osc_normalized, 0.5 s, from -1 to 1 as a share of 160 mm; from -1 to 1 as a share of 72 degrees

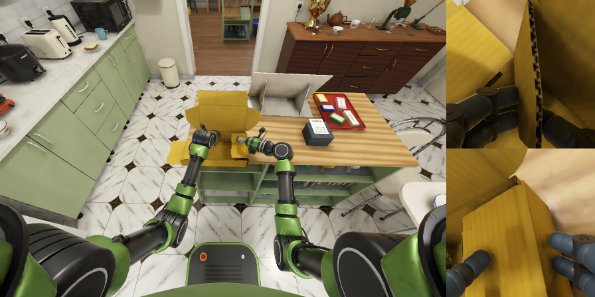R 613 -109 78, 61 30 -73, -13 -87 -47, 50, tips 0 -34 144, 12 32 146, -12 34 146. L 653 88 23, 38 28 -88, 61 -79 1, 0, tips 0 6 144, 12 -8 145, -12 -6 144. Base. Head 0 54. Camera 100 0 746, 58 0 -81, 0 -100 0

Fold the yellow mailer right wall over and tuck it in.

[0.142, 0.041, -0.051, -0.115, -0.058, 0.046, -0.12, 0.000, -0.199, 0.044, 0.000, 0.135, 0.021, 0.000, 0.134, 0.025, 0.002, -0.001, -0.001, 0.000, 0.000, 0.000, 1.00, 0.000, 0.000, 0.000, 0.000, 0.000, 0.000, 0.000, 0.000, 0.000, 0.000, 0.000, 0.000, 0.000, 0.000]
